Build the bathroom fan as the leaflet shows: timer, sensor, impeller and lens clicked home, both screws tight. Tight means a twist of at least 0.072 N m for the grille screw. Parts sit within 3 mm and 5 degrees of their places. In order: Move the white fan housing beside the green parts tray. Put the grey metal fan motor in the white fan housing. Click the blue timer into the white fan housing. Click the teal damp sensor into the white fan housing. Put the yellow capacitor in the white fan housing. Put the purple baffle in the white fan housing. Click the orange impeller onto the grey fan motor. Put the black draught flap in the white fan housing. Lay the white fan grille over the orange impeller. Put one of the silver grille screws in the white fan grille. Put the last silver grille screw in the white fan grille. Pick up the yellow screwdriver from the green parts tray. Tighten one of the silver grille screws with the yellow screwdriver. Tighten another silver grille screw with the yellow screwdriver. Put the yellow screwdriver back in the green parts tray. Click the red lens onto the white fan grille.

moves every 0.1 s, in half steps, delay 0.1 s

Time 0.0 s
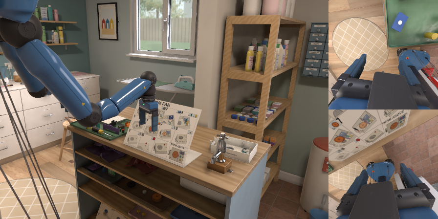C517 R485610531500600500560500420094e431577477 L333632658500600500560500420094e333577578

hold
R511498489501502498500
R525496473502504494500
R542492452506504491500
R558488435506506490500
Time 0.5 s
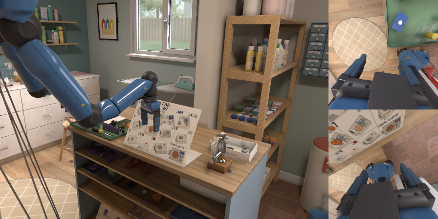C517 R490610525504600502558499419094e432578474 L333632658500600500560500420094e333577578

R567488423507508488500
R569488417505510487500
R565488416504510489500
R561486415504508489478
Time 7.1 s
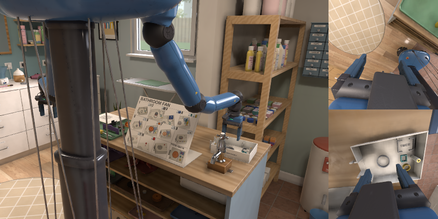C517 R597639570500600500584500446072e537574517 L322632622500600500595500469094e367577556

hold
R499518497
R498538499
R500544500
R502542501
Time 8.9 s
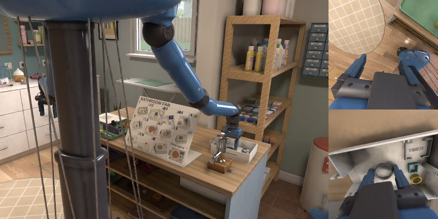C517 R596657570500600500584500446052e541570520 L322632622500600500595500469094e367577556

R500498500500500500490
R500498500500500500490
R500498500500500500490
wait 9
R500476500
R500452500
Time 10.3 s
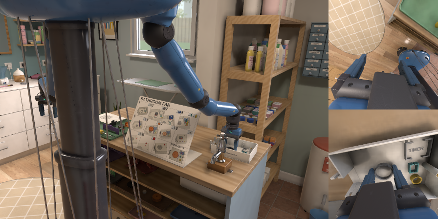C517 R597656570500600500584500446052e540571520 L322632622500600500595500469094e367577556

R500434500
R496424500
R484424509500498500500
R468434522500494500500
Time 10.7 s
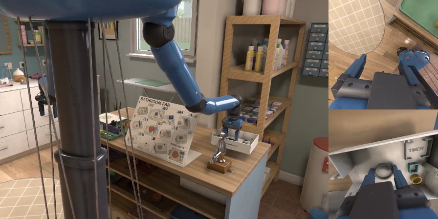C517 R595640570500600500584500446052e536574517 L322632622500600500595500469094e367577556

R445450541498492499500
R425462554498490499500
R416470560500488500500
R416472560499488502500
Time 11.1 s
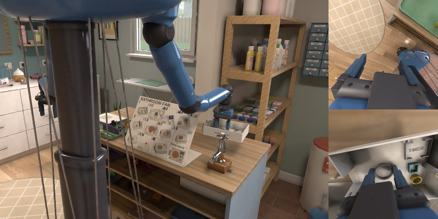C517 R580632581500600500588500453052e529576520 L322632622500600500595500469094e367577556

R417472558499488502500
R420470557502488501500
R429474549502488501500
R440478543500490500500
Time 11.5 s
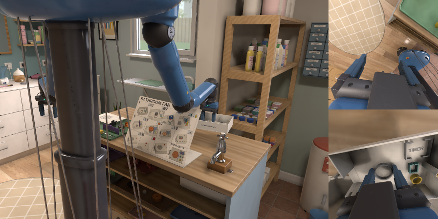C517 R563626593500600500592500461052e523576525 L322632622500600500595500469094e367577556

R455484532500494500500
R471488519500496500500
R486494508
hold
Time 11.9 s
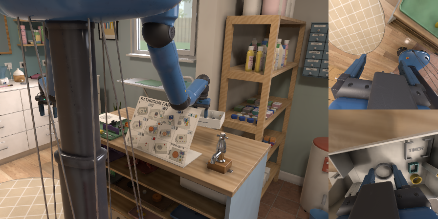C517 R556624599500600500593500464052e520575528 L322632622500600500595500469094e367577556

R501498498
hold
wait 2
B500501500
B501505500
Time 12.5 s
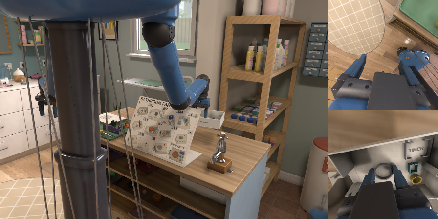C517 R556624599500600500593500464052e520575528 L322632622500600500595500469094e367577556

B503511499
B504517499
B506523499
B507529499
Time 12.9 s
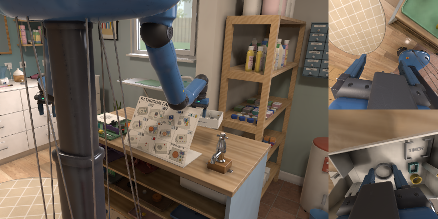C517 R552624601499600500593501464052e514575531 L318631625500600500595500468094e361577560

B509534498
B510539497
B511543497
B511547497
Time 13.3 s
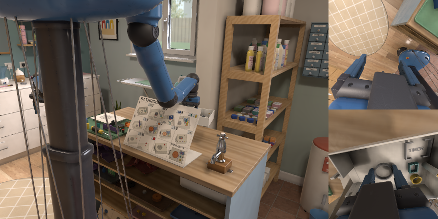C517 R539624609500600500593500463052e500575540 L305632635500600500595500468094e347577570

B513551497
B514556496
B515559496
B516562496
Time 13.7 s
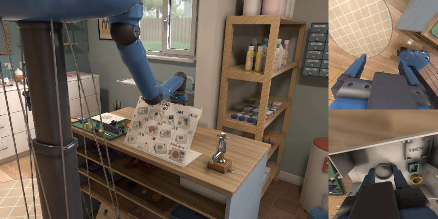C517 R520624621499600500593501462052e480575553 L286631649500600500594500467094e327577584

B517565496
B517567496
B517568496
B517569496
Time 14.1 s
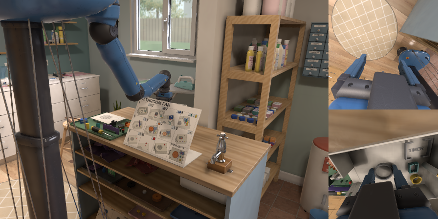C517 R496624637500600500592500461052e455575569 L263632667500600500594500466094e303577602

B517569496
B518570496
B518569495
B517569495
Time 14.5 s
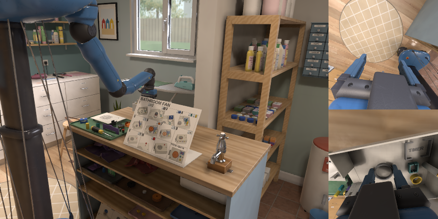C517 R472624653500600500592500460052e430575586 L239632687500600500593500464094e278577621

B516570498
B517568497
B517563496
B516561496
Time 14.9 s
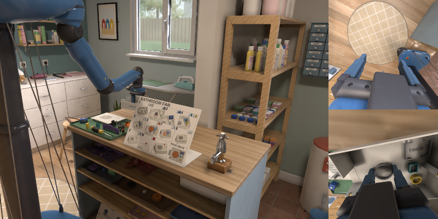C517 R450623666499600501591502459052e404574605 L218628703499600501593501463094e251574643

B515558496
L504500501 B514553496
B512547496
B510542496
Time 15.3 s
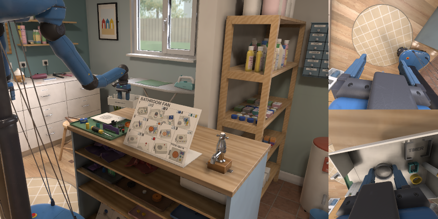C517 R427623684500600500591500458052e385574619 L196632722500600500593500462094e232573659

L498506506 B509539497
B509536498
B508532499
L493512512 B507526499
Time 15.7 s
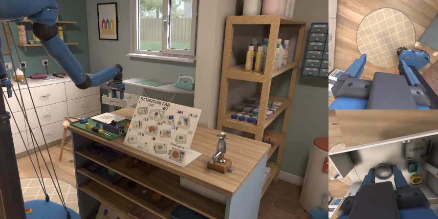C517 R415623691500600500590500457052e372574628 L184631733500600500592500461094e219573669

B505520499
B504514499
B503508498
B503505496
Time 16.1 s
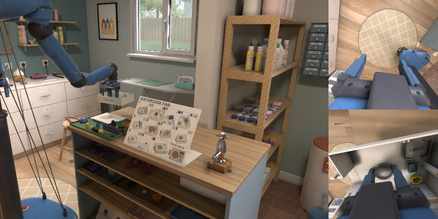C517 R409623697500600500590500457052e366574631 L177631738500600500592500462094e214574672

B502506493
B503509488
L489508500 B503513480
B504517473
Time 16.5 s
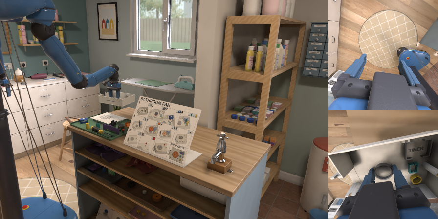C517 R411624696499600500589501455052e365575629 L180631742500600500591500460094e215575675

L493504497 B504520467
B505520464
L490500492 B505521459
B506523454
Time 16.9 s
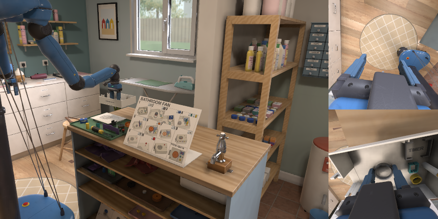C517 R414624688499600500584500446052e360577624 L189632759500600500586500450094e217576688

B507526447
B509530441
L499508508 B510534437
B511539434
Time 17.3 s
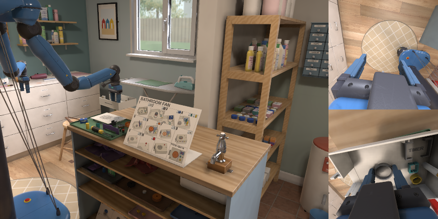C517 R419623671500600500573500432052e356576617 L210631779500600500576500435094e227576705

B511546432
B511547427
L511504500 B512544422
B514541419
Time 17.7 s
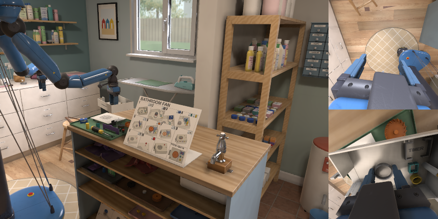C517 R416622654501600500557500418052e348575615 L236632805501600500561499421094e240577727

B516541416
B516542416
B515543416
B514544417
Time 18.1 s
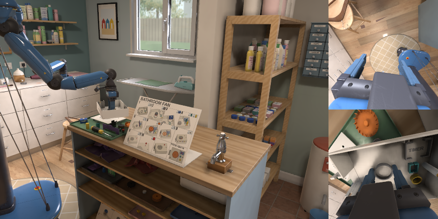C517 R417625630499600501534501406052e338575610 L281631822499600500538500408094e263577747

B514545418
B513545419
B513544420
B513543422
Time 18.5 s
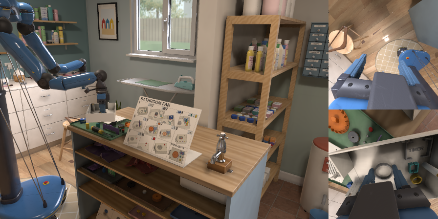C517 R406623610500600500509500400052e326575610 L323631830500600500514500401094e288577761

B513541425
B512539429
B511537432
B510535436
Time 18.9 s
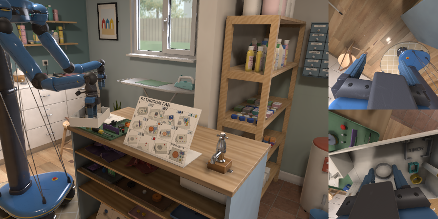C517 R395624593500600500486500401052e317575612 L364631827500600500491500400094e313577768

B509533441
B508530446
B507527451
B506524457
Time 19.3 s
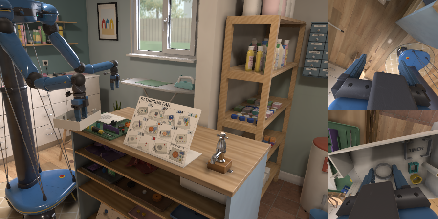C517 R383623583500600500469500405052e310575615 L393632818500600500474500403094e332577769

B505521463
B505517470
B504513476
B502509482
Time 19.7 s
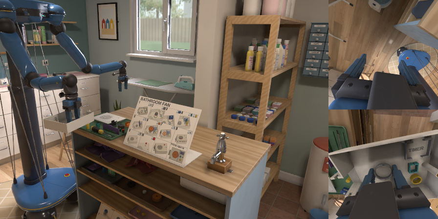C517 R375623578500600500459500409052e306575618 L411631811500600500464500407094e343577769

B501506489
hold
hold
hold
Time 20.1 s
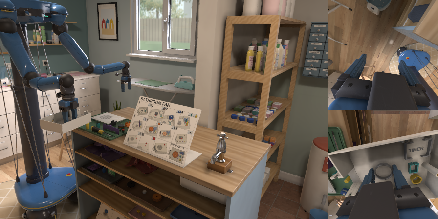C517 R373624577500600500457500410052e305575618 L415631808500600500461500408094e345577769

hold
hold
hold
B501502500
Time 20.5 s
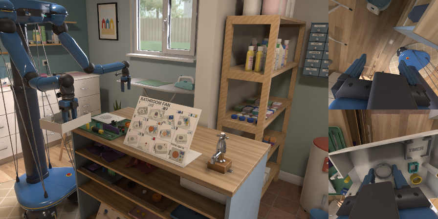C517 R373624576500600500457500410052e305575618 L415631808500600500461500408094e345577769

B502508499
B504516498
B507525497
B509534496
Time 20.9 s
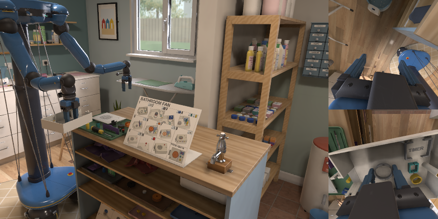C517 R376624580500600501456501410052e309575623 L419630812500600500461501408094e350577773

B511541496
B513547495
B514553494
B515558494
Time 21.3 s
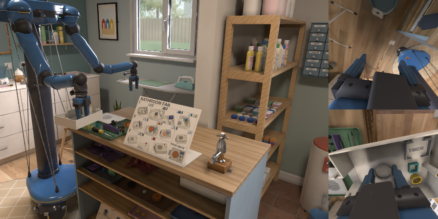C517 R391624598499600500455499411052e319576639 L437634829499600499459499409094e362579787

B517561493
B517563492
B517564492
B517565492
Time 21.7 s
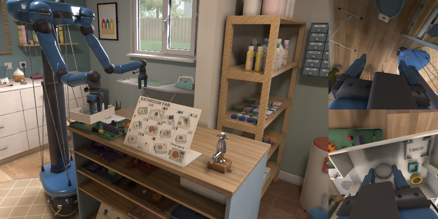C517 R402624615501600501453501412052e334576660 L454630845500600500457500410094e379580807

B518566493
B518565494
B517561494
B516556493
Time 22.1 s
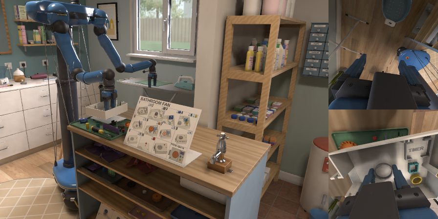C517 R421624637499600500451499413052e352576681 L478633866499600500455499411094e400580827

L485488490 B514550494
B510543496
B508532499
B508526495
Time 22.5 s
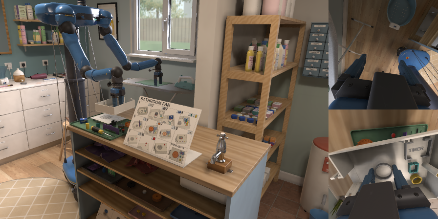C517 R428622650501600500450501414052e367574696 L488630878501600500454500411094e417578843

B507522496
L510514513 B505516499
hold
hold
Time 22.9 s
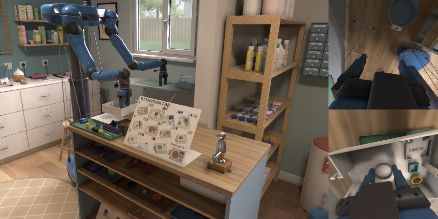C517 R438624655499600500449499414052e372575701 L499633882499600500453499411094e424577848

hold
hold
hold
hold
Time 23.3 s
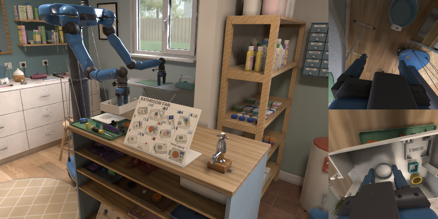C517 R434624653501600501449501414052e371575701 L495631881500600500453500412094e424577848

hold
hold
hold
hold
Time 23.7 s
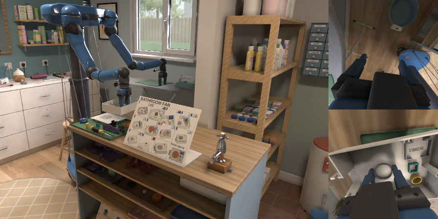C517 R436624655500600500449500414052e371575701 L497632882500600500453500411094e424577848

R498502506500492500500
R503506520500482500500
R505506536500472500500
R505504547500466500500
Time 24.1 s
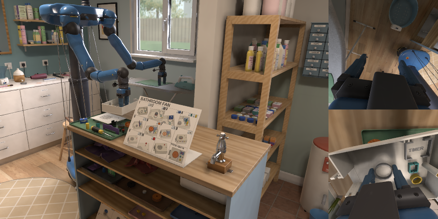C517 R435625658500600500461501408052e370576704 L496631881500600500453500412094e424577848

R501504552499464502500
R499504551500464500500
R500506549500464500500
R501508548500464500500
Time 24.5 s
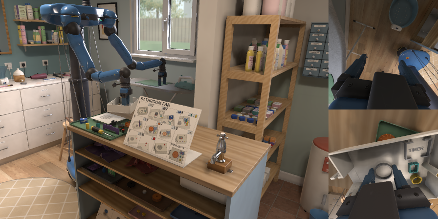C517 R436627670500600500488500401052e368579710 L496632882500600500453500411094e424577848

R503508548500462500500
R503508548500462500500
R502506550500464500500
R502506550500464500500
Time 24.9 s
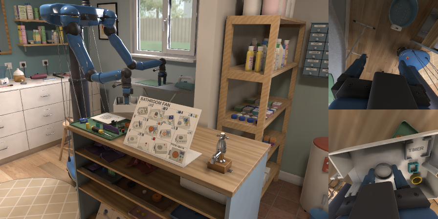C517 R437629681500600500517500401052e365582715 L496632881500600500453500412094e424577848

R502506550500464500500
R500508549500464500500
R503506548500462500500
R503506548500462500500
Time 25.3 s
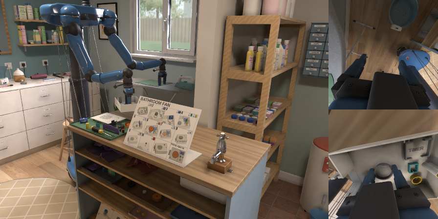C517 R437631692500600500544500410052e363583719 L496632882500600500453500412094e424577848

R502508550500464500500
R502508550501464498500
R502506550501462498500
R502506550500464500500
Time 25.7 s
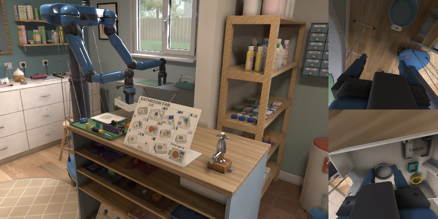C517 R438633703500600500568500427052e361585723 L496632882500600500453500412094e424577848

R503506548500464500500
R501506548500462500500
R501506548500462500500
R503508548500464500500
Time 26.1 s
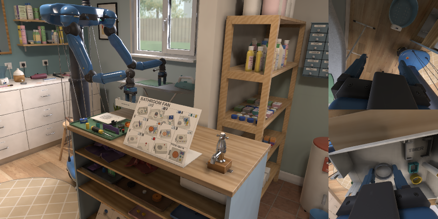C517 R439635713500600500586501450052e360585727 L496632882500600500453500412094e424577848

R501514546501468498500
R500520539501472498500
R499536523500482500500
R501550509
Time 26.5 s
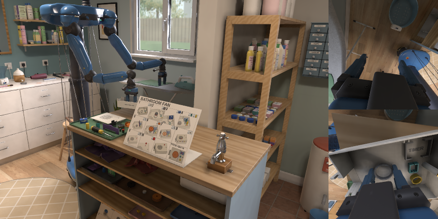C517 R439641722500600500595501469052e360586729 L496632882500600500453500412094e424577848

R501548503
R500534500499500497500
R500516500
R498506499
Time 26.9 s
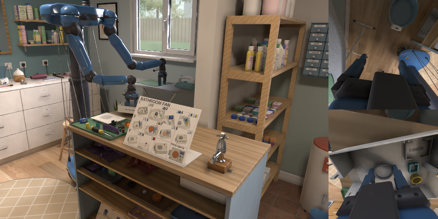C517 R439649722500600500595500469052e359586729 L496632881500600500453500412094e424577848

R500500500500500500500
hold
R500498500
hold
